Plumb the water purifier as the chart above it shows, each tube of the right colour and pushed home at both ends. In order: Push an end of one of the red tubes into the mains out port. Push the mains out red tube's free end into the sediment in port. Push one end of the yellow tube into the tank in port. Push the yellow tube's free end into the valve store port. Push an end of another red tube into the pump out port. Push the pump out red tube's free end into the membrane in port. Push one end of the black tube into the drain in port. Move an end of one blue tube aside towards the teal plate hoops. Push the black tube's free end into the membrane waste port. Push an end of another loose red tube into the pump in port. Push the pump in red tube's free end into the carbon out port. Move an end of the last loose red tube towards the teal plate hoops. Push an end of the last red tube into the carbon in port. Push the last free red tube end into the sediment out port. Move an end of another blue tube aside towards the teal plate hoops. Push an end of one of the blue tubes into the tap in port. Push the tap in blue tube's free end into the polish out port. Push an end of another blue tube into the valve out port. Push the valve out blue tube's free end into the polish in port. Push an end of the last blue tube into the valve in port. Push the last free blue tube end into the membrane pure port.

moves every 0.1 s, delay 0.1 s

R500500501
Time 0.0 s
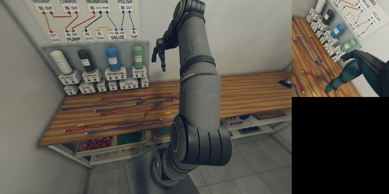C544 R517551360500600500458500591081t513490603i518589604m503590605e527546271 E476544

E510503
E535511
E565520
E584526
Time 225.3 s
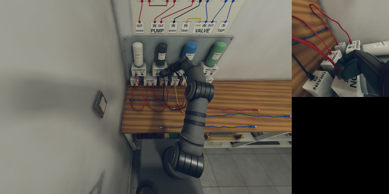C552 R539632410503590543400500507008t512531603i521551606m506551605e555573315 E500552

R501501507i497484493
R501501506
R502501505e496505504
R502501505
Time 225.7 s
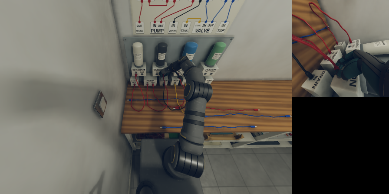C552 R539632412503591542400500506008t512531603i520551606m506551605e555575317 E500552

hold
hold
hold
hold
R501501502t502513495i499492497m499494497
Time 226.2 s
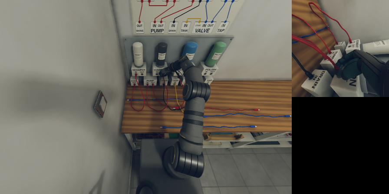C552 R539632412503591542400500506008t512531603i520551606m506551605e554575318 E500552

R500501500501500500500t499500500i500499500m500499500
R500501496502499500500t500499500i500501500m500501500
R501502492504497500500t500499500i499502500m500502500
R501503488506496500500t500499500i499502500m500503500
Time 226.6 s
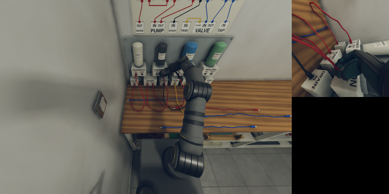C552 R539632411503590544400500506012t512528604i521553606m506552605e554574316 E500552

R501504485507495500500t501498500i500503500m500503500
R500503485506496500500t501496500i500504500m500504500
R500503488505496500500
R500501493i500501500m500501500
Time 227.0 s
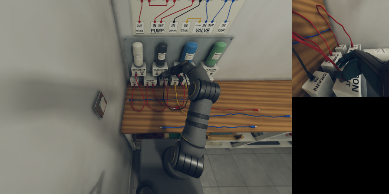C552 R539633406500586551400500500018t512526604i520556606m506557605e556568311 E500552

Rt500498501m499499500
hold
hold
Rt501505500i500493499m500495500
Rt501506500m500495500
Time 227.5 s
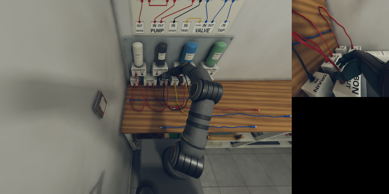C552 R539634405499585553400500498021t512523605i520556606m505556605e557567310 E500552

Ri500493500m500495500
Rt500505500i500495500m500495500
Rt500506498i499498499m500497499
Rt502521491i498490496m499489495
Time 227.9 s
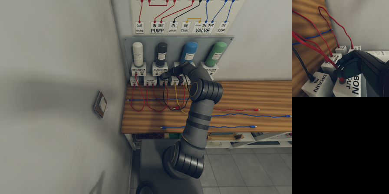C552 R539634405499585553400500498007t513530605i520548606m506550605e557567310 E500552

Rt500504499i499498499m500498499
Rt502514495i499493498m499493497
Rt504525488i497487495m499487494
Rt504530483i497484493m499484492
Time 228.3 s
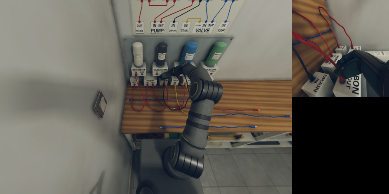C552 R539634405499585553400500498003t513533604i520546605m505549605e557567310 E500552

R501499502t504528485i497487494m499486492
R501499505t504525487i500489495m500487493
R501499508t505523489i502490496m502488494
R502499511t505522490m502489495
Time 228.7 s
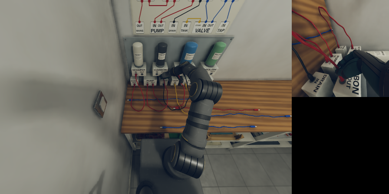C552 R539634406499585552400500498001t512533603i518545604m503549605e557567311 E500552

R502500512t503520491i498491496m500489495
R503500513t502518492i499492497m499490495
R503501514t502516494i499493498m500491496
R503501514t502514495i499494498
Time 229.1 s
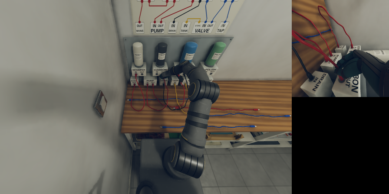C552 R539633408499585552400500498002t513533603i520545605m506549605e557569313 E500552

R502500512t501514495m499491497
Rt501513495m498491497
Rt500512496i499495498m498492498
Rt500511496m498492497
hold
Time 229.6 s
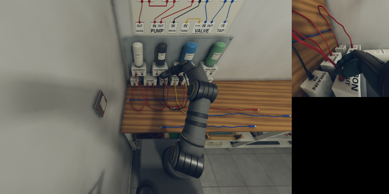C552 R539633409498586552400500497002t514533604i520546605m507550605e557571315 E500552

hold
R501501505t500509497i498496498m498493498
R500500500t499500499i499503499m499499499
R500500499t499490500i500510500m500506500
R500499499t499486501i500512500m499508500
R501492498t499486501m499509501
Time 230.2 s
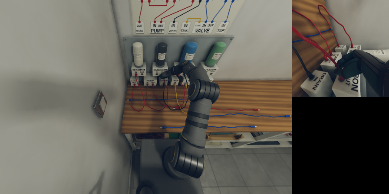C552 R539633407499585553400500498006t514532603i520549604m506551604e557569312 E500552

R501483494t500493501m499505501
R505478487500503500500
R510477481499507501500
R517482476499512502500m500499500
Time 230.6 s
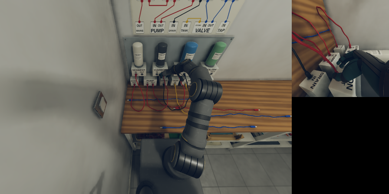C552 R540629405500585553400500499027t513520605i520559605m505559605e556565309 E500552

R521488474499515502500
R521494474498516502500
R519496477498514502500
R515497482499511502500
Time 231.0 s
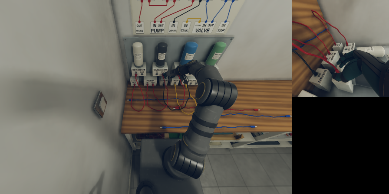C552 R547623396507586551401498517027t513520605i520559605m505558605e555556298 E500552

R511497488499508501500
R507498493
hold
hold
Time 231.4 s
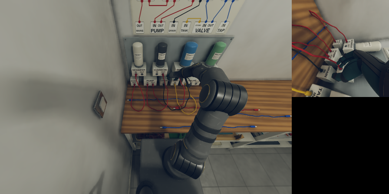C552 R551622391511586549404496528027t513520605i520559605m505558605e554552292 E500552

hold
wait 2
B500498500
B500493500
B500485500
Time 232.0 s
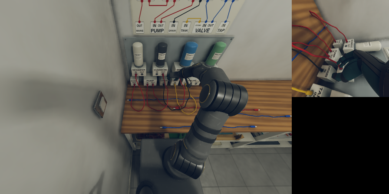C552 R552622390511586549404497528027t513520605i520559605m505558605e555552292 E500552

R502500500500501501500 B500476500
B500468500
B501461500
R501500501 B501454500
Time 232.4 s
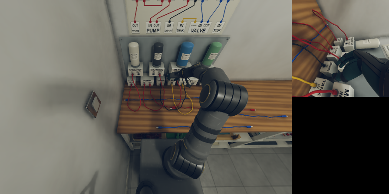C552 R552622390511587549404496529027t513520605i520559605m505558605e555552292 E500552

B500448500
B500442501
B501438501
B501435500
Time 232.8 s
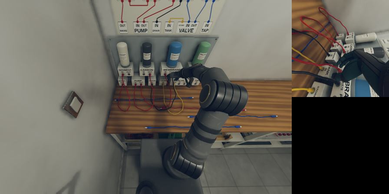C552 R552623390511587549404496529027t513520605i520559605m505558605e555552292 E500552

B500432500
B500429500
B501429500
B501429500
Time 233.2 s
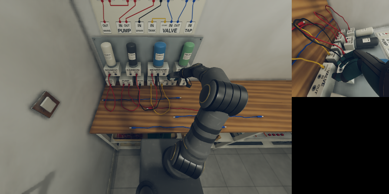C552 R552623390511587549404496529027t513520605i520559605m505558605e555552292 E500552

B501430501
B500432501
B500435500
B501439500
